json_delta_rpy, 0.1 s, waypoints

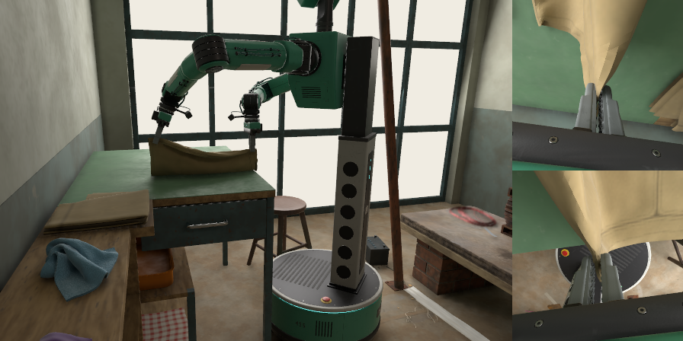R 299 189 905, -5 4 -100, 70 -71 -7, 9. L 564 511 966, 27 26 -93, -69 72 0, 4. Base. Camera -496 1640 1225, 46 -86 -25, -88 -47 1

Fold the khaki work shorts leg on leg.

{"right": {"position": {"x": 16.6, "y": -16.6, "z": 16.2}, "rotation": {"roll": 1.2, "pitch": 0.9, "yaw": 0.0}, "grip": 0.05}, "left": {"position": {"x": 25.5, "y": -27.3, "z": 23.6}, "rotation": {"roll": 0.0, "pitch": 0.0, "yaw": -0.1}, "grip": 0.06}}
